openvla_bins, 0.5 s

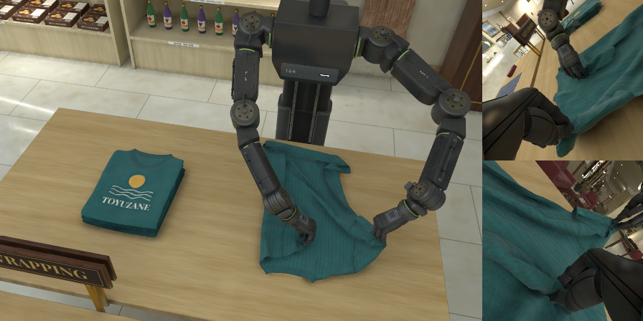R 213 255 1480, 3 77 64, 99 5 -10, 0, tips 13 30 105, 19 42 106, 3 41 107, -11 38 102, -23 40 92. L 425 223 1367, -2 70 71, 98 -11 13, 0, tips 11 -39 104, 18 -40 105, 3 -42 107, -11 -38 102, -24 -40 92. Base. Camera 2055, 1 -70 -71

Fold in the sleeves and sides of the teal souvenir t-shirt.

122 116 118 128 128 128 0 128 128 128 128 128 128 128 128 128 128 128 128 128 128 128 128 128 128 128 128 128 0 128 128 128 128 128 128 128 128 128 128 128 128 128 128 128 128 128 128
